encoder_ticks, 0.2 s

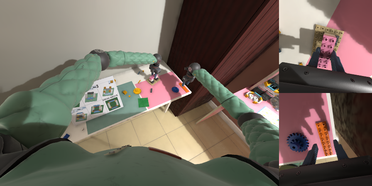R joints 36 40 -44 80 -129 87 -6, 824 -390 50, -1 0 -100, 51 -86 0, 45. L joints 72 7 -103 58 -98 68 10, 896 -78 67, 0 0 -100, -70 -71 0, 30. Torso joints 858. Base. Head 5 55. Camera 140 1 846, 56 5 -83, 9 -100 0
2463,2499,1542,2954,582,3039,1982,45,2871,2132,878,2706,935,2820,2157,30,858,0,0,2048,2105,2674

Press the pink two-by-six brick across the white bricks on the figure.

2460,2503,1543,2963,582,3039,1985,45,2874,2136,877,2717,934,2821,2164,0,859,0,0,2048,2105,2674
